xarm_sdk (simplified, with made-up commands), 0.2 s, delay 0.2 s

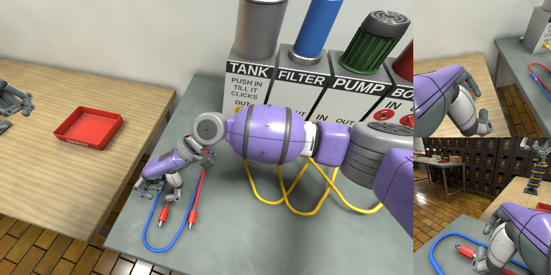R 313 115 36, -48 11 -87, 7 99 9, 15, tips 17 25 106, 17 67 107, 6 43 74, -10 40 66. L 425 398 192, -26 -41 -87, -96 18 21, 16, tips 17 -25 106, 17 -69 108, 6 -43 74, -10 -40 66. Base. Head 0 52. Camera 142 0 502, 62 0 -79, 0 -100 0
right.set_servo_cartesian([313.2, 115.0, 36.3, 174.4, -29.2, 178.8])
right.set_gripper_position(136)
right.move_thumb(17.1, 24.9, 105.9)
right.move_index(17.3, 67.2, 106.8)
right.move_middle(6.2, 43.4, 74.1)
right.move_ring(-10.1, 40.3, 65.9)
left.set_servo_cartesian([425.1, 397.6, 191.6, 166.7, -26.5, -94.7])
left.set_gripper_position(141)
left.move_thumb(16.9, -25.1, 106.0)
left.move_index(17.1, -68.6, 107.5)
left.move_middle(6.1, -43.5, 74.2)
left.move_ring(-10.0, -40.4, 66.2)
base.move(0.0, 0.0, 0.0)
head.move(0.0, 51.9)

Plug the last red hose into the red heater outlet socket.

right.set_servo_cartesian([322.4, 99.9, 31.9, 180.2, -32.1, 175.2])
right.set_gripper_position(135)
right.move_thumb(17.0, 25.6, 106.8)
right.move_index(17.4, 68.7, 107.8)
right.move_middle(6.2, 43.3, 74.2)
right.move_ring(-10.1, 40.4, 66.2)
left.set_servo_cartesian([425.1, 397.4, 191.6, 166.7, -26.5, -94.7])
left.set_gripper_position(142)
left.move_thumb(17.0, -24.9, 106.0)
left.move_index(17.0, -68.4, 107.5)
left.move_middle(6.1, -43.4, 74.2)
left.move_ring(-10.0, -40.4, 66.3)
base.move(-0.1, -0.1, 0.0)
head.move(0.1, 51.9)
